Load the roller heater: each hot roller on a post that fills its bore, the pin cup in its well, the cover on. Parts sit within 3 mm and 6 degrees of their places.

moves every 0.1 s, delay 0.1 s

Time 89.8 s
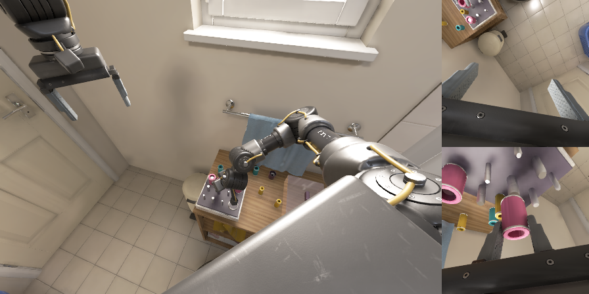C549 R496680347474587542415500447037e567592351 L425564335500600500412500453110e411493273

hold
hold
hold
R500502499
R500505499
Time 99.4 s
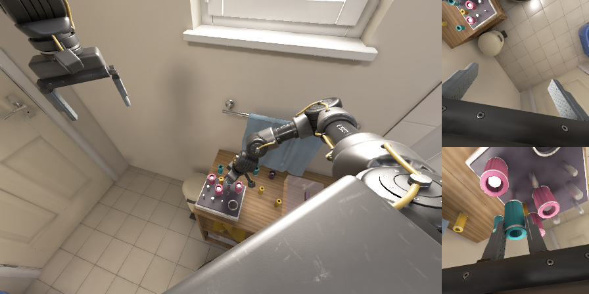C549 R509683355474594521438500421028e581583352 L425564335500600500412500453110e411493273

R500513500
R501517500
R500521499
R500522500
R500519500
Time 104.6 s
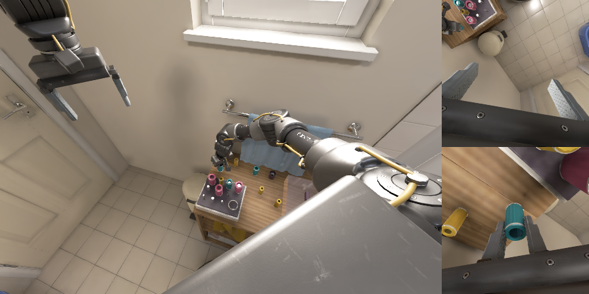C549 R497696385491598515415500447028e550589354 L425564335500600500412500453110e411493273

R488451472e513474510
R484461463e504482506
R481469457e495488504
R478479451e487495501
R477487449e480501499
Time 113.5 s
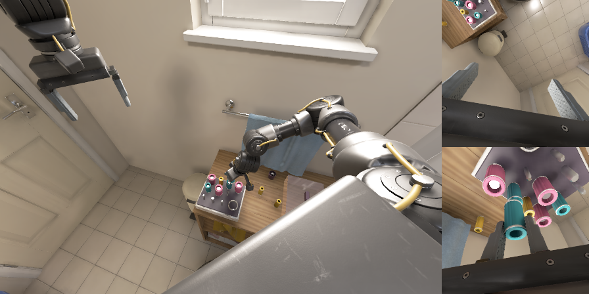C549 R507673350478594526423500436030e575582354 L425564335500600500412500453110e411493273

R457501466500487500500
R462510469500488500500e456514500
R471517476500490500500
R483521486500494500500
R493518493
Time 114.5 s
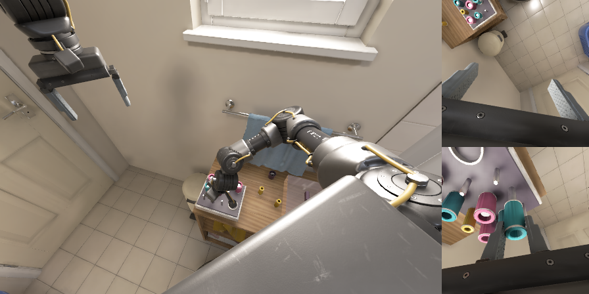C549 R488681334473594521438500421030e557591353 L425564335500600500412500453110e411493273

R500506500
R500508500
R500509500
R500513500
R500518500
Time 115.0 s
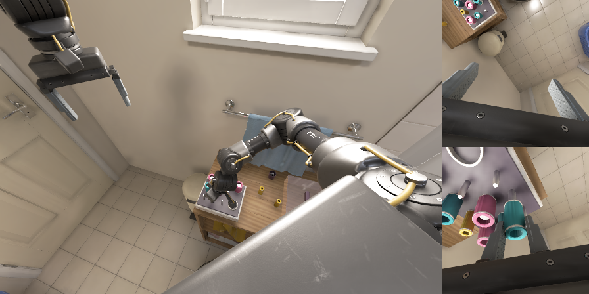C549 R488684334473594520439500421030e557594352 L425564335500600500412500453110e411493273

R500521500
R500522500
R500519500e499508495
R500513500
R500506500
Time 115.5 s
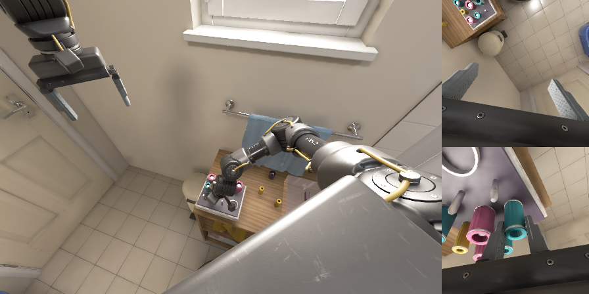C549 R488694334474594520439500421030e557599349 L425564335500600500412500453110e411493273

hold
R500501500
hold
hold
R500501500500500500511
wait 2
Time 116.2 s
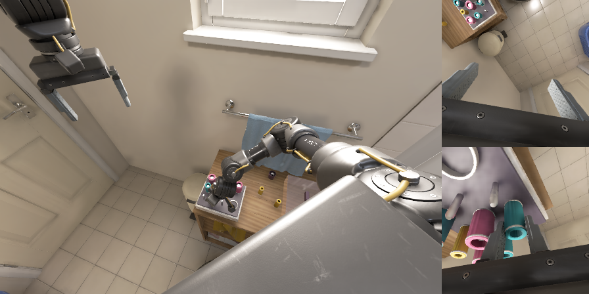C549 R488695335473594520439500421033e557599349 L425564335500600500412500453110e411493273

hold
hold
hold
R500493499
R500481499
R505472500
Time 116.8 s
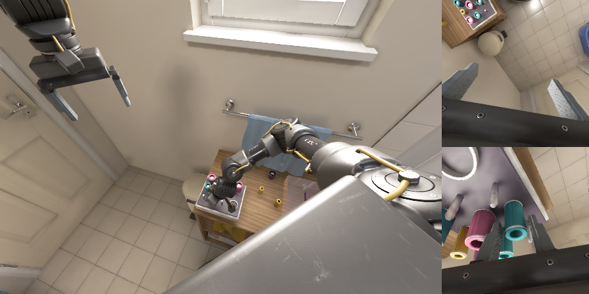C549 R488694334473594520439500421041e558598349 L425564335500600500412500453110e411493273

R514471500500499500500
R528477500500497500500
R542485500500495500500e544483502
R553494500500494500500e558485496
R558501500500493500500e565488488
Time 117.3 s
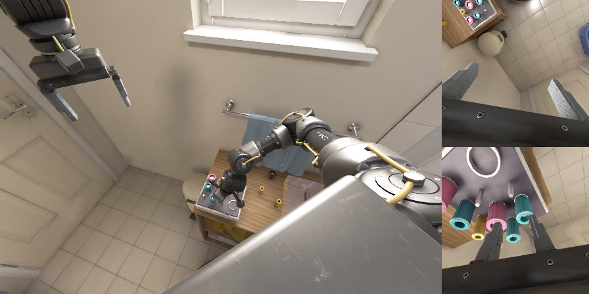C549 R501683334472594519443500418041e574590351 L425564335500600500412500453110e411493273

R558506500500493500500e567490481
R559509499500493500500e565489476
R557509499500493501500e560487474
R558509499500493500500
R558509500500493500500
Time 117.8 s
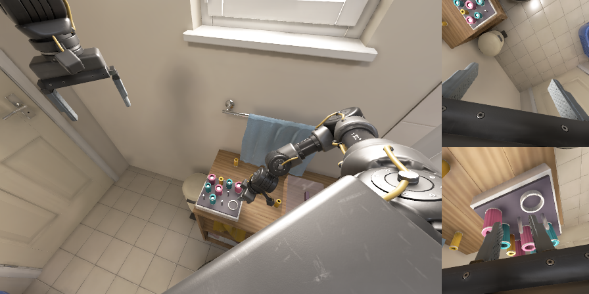C549 R529686334470594516453500412041e604584340 L425564335500600500412500453110e411493273

R559509500500493500500
R558509500500493501500
R559509500501493501500
R556510500501493500500
R552511499500494500500
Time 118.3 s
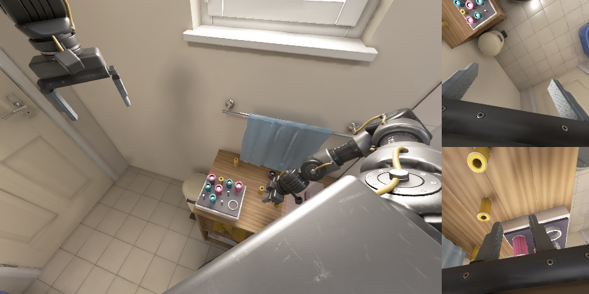C549 R557691334468594512464500407041e622576327 L425564335500600500412500453110e411493273

R541513499500495500500
R525516500500497500500
R511514500
R503508500
R501503500500500500500
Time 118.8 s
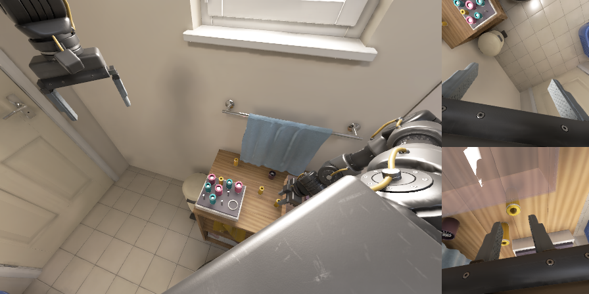C549 R572697334467594510469500405041e625576325 L425564335500600500412500453110e411493273

R499500500
hold
hold
hold
R500506500e495504504
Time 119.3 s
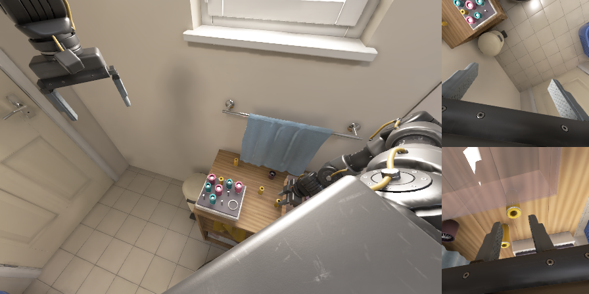C549 R572697334467594510469500405041e624576325 L425564335500600500412500453110e411493273

R501513500e492509506
R500519500
R501521500
R500518500
R500513500
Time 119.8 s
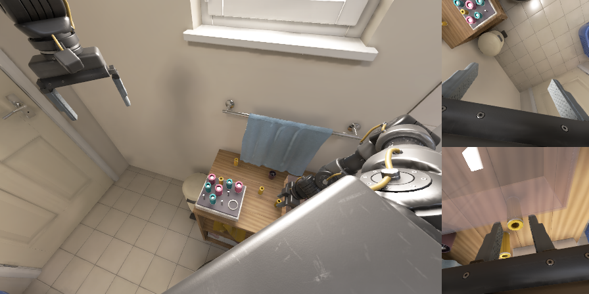C549 R572705334467594510469500405041e620582327 L425564335500600500412500453110e411493273

R499507499
hold
hold
hold
R500500500500500500460
hold
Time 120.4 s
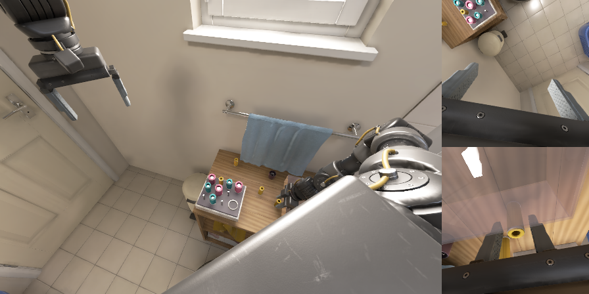C549 R572707334467594510469500405039e619583327 L425564335500600500412500453110e411493273

hold
hold
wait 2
R496494500500501500500
R489485501500503500500
R476477504500506500500
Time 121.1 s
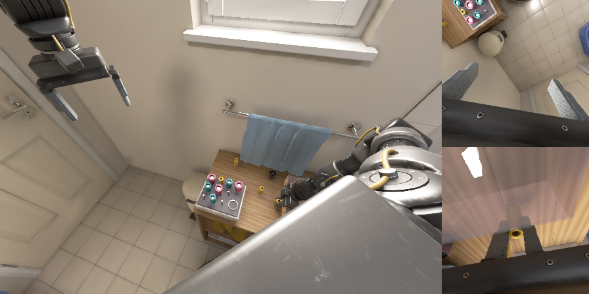C549 R571706334467594511469500405021e620582327 L425564335500600500412500453110e411493273

R462472505500508500500
R453471506500510500500
R449472507500511500500
R448472508500512500500e479501519
R449472507500512500500
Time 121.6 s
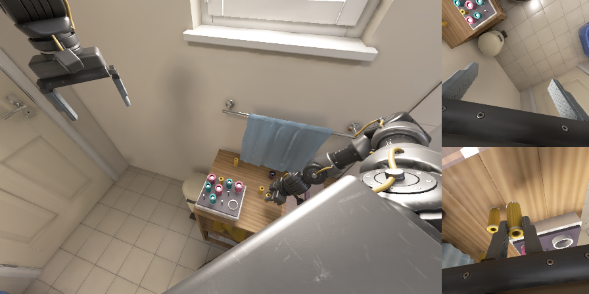C549 R551693337469594516454500411021e616581332 L425564335500600500412500453110e411493273

R448471507500512500500
R448472506500512500500
R448474507500512500500
R447477507500513499500e443502534
R448483507500512499500e435502532
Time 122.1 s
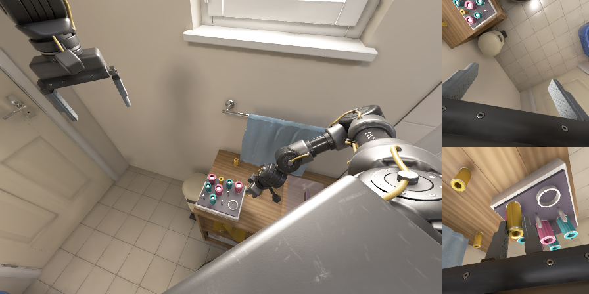C549 R526680340473594522437500422021e596583345 L425564335500600500412500453110e411493273

R453492507500511499500e437504525
R464504505499509500500e452508514
R477513502499506500500
R490514501
R497509500
